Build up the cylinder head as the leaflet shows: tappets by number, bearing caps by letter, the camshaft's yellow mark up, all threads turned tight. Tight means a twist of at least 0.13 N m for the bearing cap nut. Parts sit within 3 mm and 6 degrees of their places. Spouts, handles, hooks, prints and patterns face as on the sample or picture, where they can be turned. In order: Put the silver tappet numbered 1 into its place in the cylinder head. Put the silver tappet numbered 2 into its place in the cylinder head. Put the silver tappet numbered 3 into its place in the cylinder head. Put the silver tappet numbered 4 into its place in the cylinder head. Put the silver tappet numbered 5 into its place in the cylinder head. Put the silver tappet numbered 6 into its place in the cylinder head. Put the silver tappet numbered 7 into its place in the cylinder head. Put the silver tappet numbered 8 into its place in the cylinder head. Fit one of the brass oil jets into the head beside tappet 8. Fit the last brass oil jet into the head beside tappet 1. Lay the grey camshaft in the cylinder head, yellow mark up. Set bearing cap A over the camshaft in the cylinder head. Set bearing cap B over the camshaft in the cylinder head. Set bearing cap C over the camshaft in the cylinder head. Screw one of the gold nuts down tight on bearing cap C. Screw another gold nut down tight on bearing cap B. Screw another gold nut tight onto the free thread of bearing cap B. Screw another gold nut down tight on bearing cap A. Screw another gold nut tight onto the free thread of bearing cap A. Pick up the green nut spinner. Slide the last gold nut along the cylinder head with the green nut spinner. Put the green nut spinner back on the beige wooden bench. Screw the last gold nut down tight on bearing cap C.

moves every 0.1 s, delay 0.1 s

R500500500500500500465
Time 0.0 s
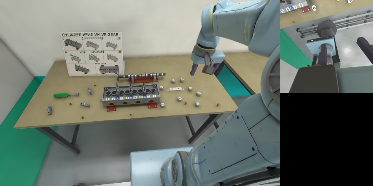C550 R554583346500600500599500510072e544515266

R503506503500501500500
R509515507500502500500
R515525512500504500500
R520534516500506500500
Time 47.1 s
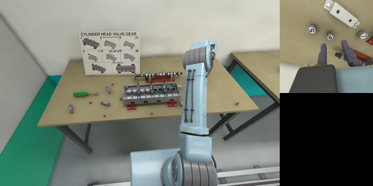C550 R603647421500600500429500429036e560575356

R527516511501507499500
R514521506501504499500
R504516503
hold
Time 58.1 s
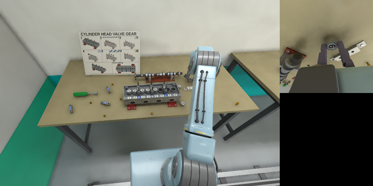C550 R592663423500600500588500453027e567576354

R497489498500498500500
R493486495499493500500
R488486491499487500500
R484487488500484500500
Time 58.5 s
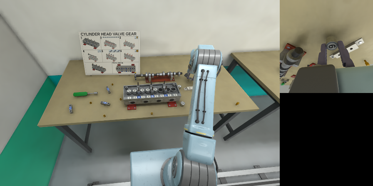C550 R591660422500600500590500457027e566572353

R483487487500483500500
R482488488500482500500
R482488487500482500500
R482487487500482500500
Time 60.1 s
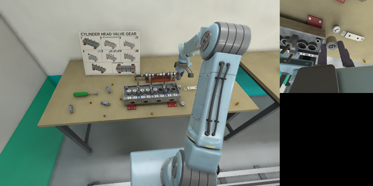C550 R560637399500600500579500561027e557541331

R482487487500482500500
R482488487500482500500
R483488487500482500500
R483487488500482500500
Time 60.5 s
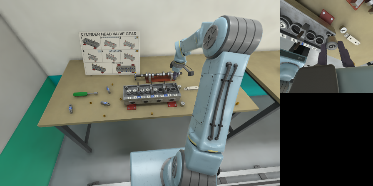C550 R553631393500600500560500580027e555536325

R483487487500483500500
R482487487500482500500
R482488487500482500500
R483489488499483500500
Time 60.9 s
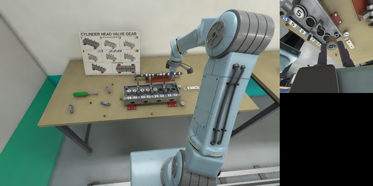C550 R545626387500600500535500594027e554531318

R483491487499482501500
R483496487500482501500
R483503487500482500500
R485518490500485500500
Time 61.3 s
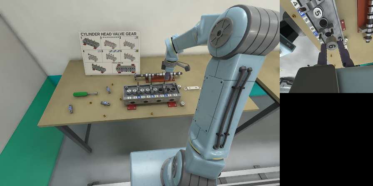C550 R537622382500600500508500600027e552528313

R490536494500490500500
R494542496500494500500
R497535498
R500521499
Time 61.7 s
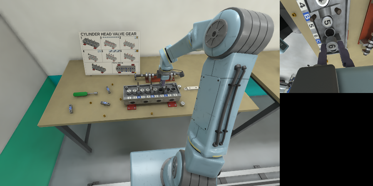C550 R532635378500600500491500600027e551531318

R501509500
R500502500
hold
hold
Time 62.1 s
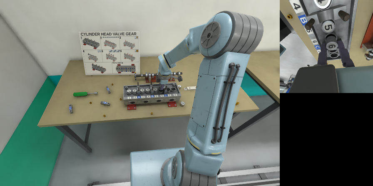C550 R532641378500600500491500600027e552533322

hold
R500501500
R500503500
R500505500
R500506500
R500506500
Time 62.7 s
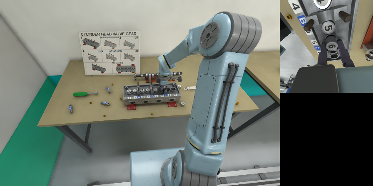C550 R532642378500600500491500600027e551534323

R500505500
R500505500
R500505500
R500506500
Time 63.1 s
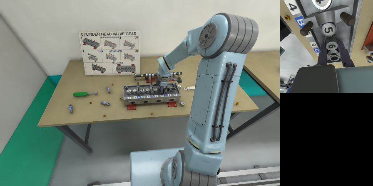C550 R532645378500600500491500600027e551535324

R500506500
R500505500
hold
hold
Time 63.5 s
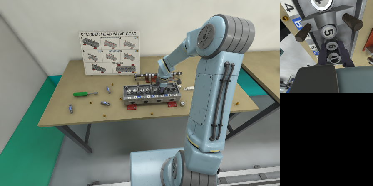C550 R532647378500600500491500600027e551536326

R500500500
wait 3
R500500500500500500510
R500500500500500500506
hold
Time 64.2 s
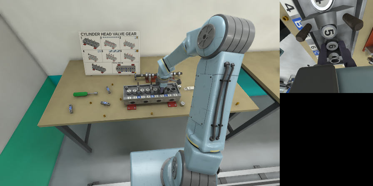C550 R532647378500600500491500600035e551536325

hold
R500499501
R500494500
R500486499
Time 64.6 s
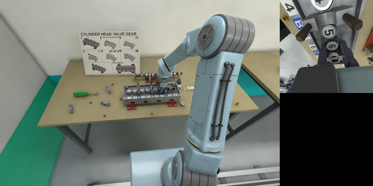C550 R532647378500600500491500600033e551536325

R500472498
R502462500500501500500
R512463506500505500500
R524473514500509500503
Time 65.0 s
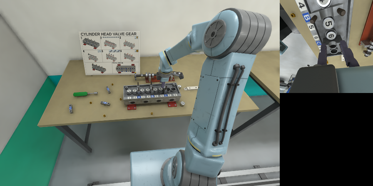C550 R533633378500600500492500600033e552531319

R533494519499512500500
R537513522499514500500
R539522523500515500500
R538523522501514500500
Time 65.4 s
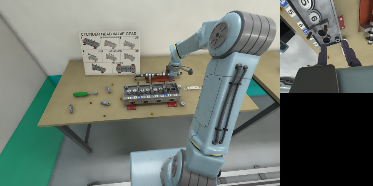C550 R548633387500600499512501599036e556533320

R538523521501514500500
R537524521500514500500
R532528518500512500500
R524533514500509500500
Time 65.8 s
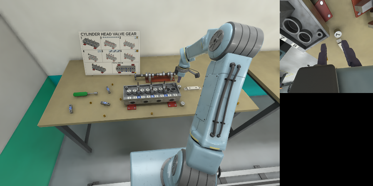C550 R564643396500600500533500595036e563542330

R513531508500505500500
R504525502
R500514500
R500505500501500499500
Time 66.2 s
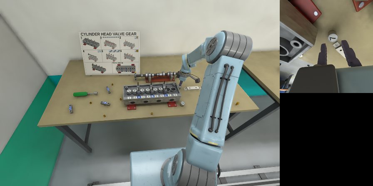C550 R569656399499600499539501592036e568551337

hold
R499500500500500500500
R500500500
hold
hold
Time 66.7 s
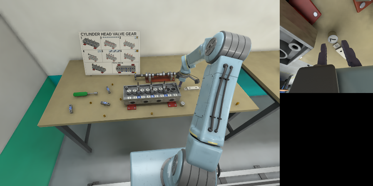C550 R569656399500600500539500592036e567551338

hold
R500506500
R500513500500499500500
R500515501
R500513501
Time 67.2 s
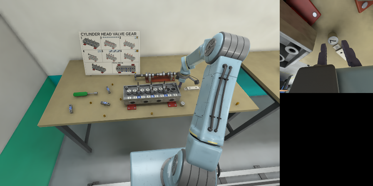C550 R569659399500600500538500592036e568552339

R500508501
R501504501500500500484
hold
R501500502
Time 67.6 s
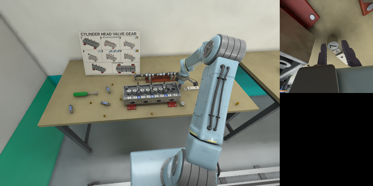C550 R569663400500600500538500593036e568555341

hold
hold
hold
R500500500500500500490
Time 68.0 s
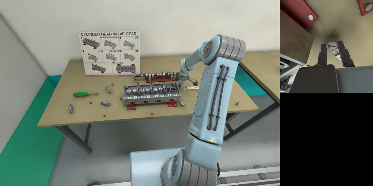C550 R570663400500600500538500593028e568555341

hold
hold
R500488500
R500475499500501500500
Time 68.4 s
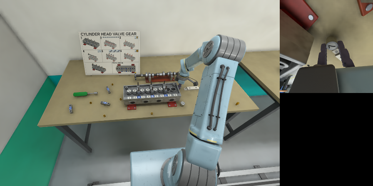C550 R570663400500600500538500593027e568555341

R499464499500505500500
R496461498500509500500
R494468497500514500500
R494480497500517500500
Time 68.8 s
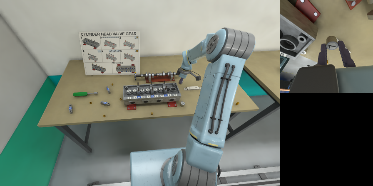C550 R568647400500600500547500588029e566548335

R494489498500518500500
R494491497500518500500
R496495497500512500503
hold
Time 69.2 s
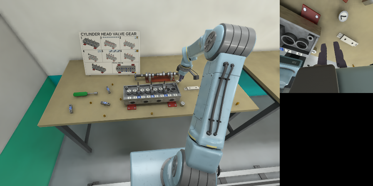C550 R566642398500600500569500573018e561543332

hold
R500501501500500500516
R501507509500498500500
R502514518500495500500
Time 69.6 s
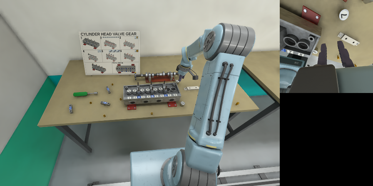C550 R566642399500600500570500572033e561543332

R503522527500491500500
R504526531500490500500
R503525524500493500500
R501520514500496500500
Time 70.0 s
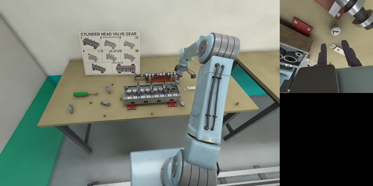C550 R567652410500600500560500580037e563553341

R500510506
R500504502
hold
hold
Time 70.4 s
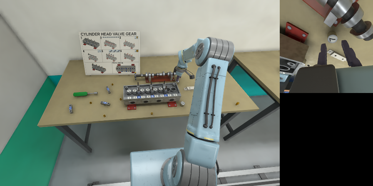C550 R567656413500600500559500581037e564559345

hold
R500507500
R500514500500499500500
R500516500
R500513500
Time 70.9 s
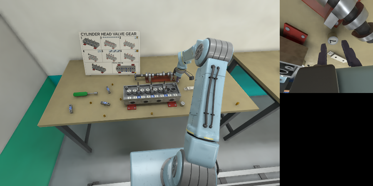C550 R567659413500600500558500581037e564560346

R501508501
R501504502500500500484
hold
R501500501
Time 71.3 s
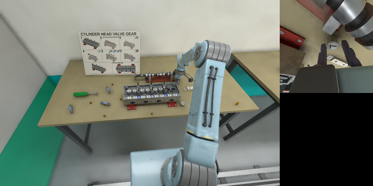C550 R568663413500600500558500582035e564563348

hold
hold
hold
R500488500500500500490
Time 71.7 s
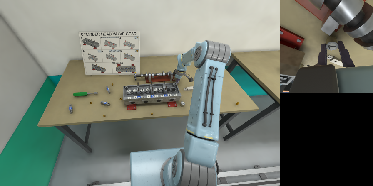C550 R568663413500600500558500582028e564563348

R500475499500501500500
R498466497500506500500
R495465495500512500500
R493472494500517500500
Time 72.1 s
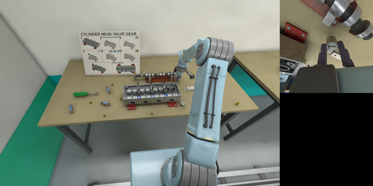C550 R568654413500600500561500579027e563558345

R494482493500518500500
R494488493500518500500
R493490493500518500500
R493492493500519500500
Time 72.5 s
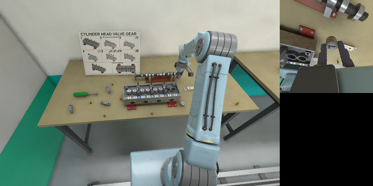C550 R565645410500600500580500560027e559551340

R494494493499519500500
R494494493500518500500
R494496493500518500500
R493496493500518500500
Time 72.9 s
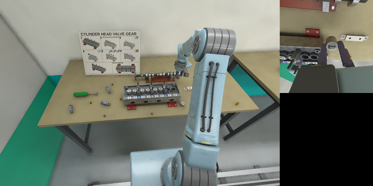C550 R562642407500600500594500535027e555547337

R494497493500518500500
R493497493500518500500
R494497492500519500500
R493498493500518500500
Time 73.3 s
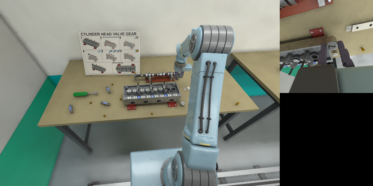C550 R559640403500600500600500507027e550544335

R493498493500518500500
R493497493499518500500
R494497493499519500500
R494498493500519500500
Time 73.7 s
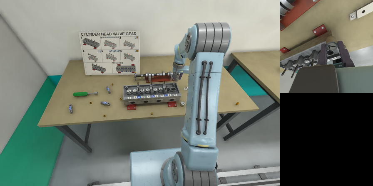C550 R556639400500600500598500479027e546542333

R493498492500518500500
R493498493500518500500
R494498493500518500500
R494498493500518500500
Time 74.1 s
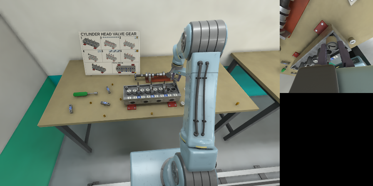C550 R553638397500600500588500452027e542540331

R493498493500519500500
R493498493500519500500
R494498492500518500500
R494498493500518500500
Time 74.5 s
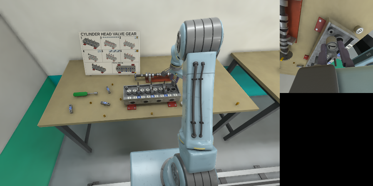C550 R550637394500600500570500429027e537538329

R494498493500518500500
R493498493499518500500
R493498493500518500500
R493498493500519500500
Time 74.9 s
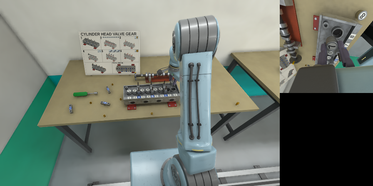C550 R548636390500600500548500412027e533537326

R494498492500519500500
R494500493500517500500
R495504494500515500500
R496510496500511500500
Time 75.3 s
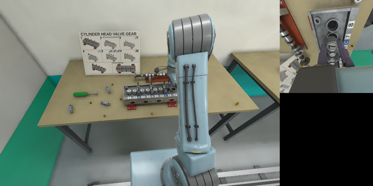C550 R545636387500600500521500402027e529536324

R498514498500507500500
R499510499
hold
R500500500500500500500
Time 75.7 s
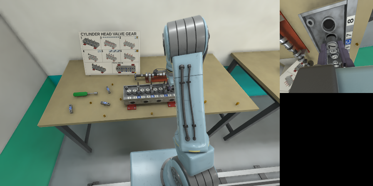C550 R544641386500600500509500400027e527537325

hold
R500500500
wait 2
R500501500
R500504500
R500506500
R500506500
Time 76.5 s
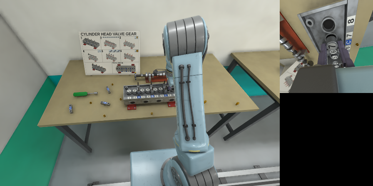C550 R544642386500600500509500400027e527537326

R500505500
R500505500
R500506500
R500506500
